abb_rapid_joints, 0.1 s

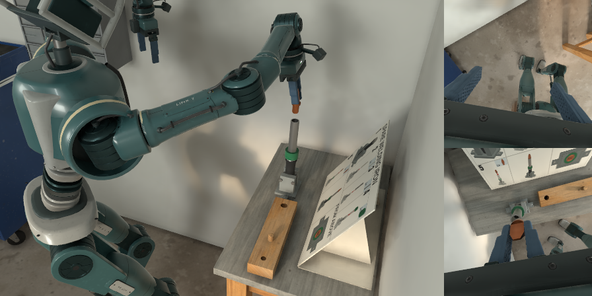R joints 105 16 -92 56 -91 100 -90, 608 -154 346, 13 -15 -98, -78 -62 0, 20. L joints -13 124 39 122 -50 89 -132, 321 267 396, 0 0 -100, 0 -100 0, 110. Torso joints 384. Base. Camera -71 -976 894, 38 73 -57, 88 -48 -1
T_ROB_R: MoveAbsJ [104.8,16.5,-91.9,55.8,-91.0,99.7,-90.4], vmax, fine, tool0;
T_ROB_R: g_MoveTo 20.3;
T_ROB_L: MoveAbsJ [-13.2,124.3,39.1,122.2,-50.2,89.3,-132.2], vmax, fine, tool0;
T_ROB_L: g_MoveTo 110.0;
Set_torso [383.5];
Set_base [0.0,0.0,0.0];

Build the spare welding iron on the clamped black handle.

T_ROB_R: MoveAbsJ [103.2,15.5,-92.4,54.9,-92.0,97.8,-90.2], vmax, fine, tool0;
T_ROB_R: g_MoveTo 1.5;
T_ROB_L: MoveAbsJ [-13.1,124.1,39.1,122.2,-50.2,89.3,-132.2], vmax, fine, tool0;
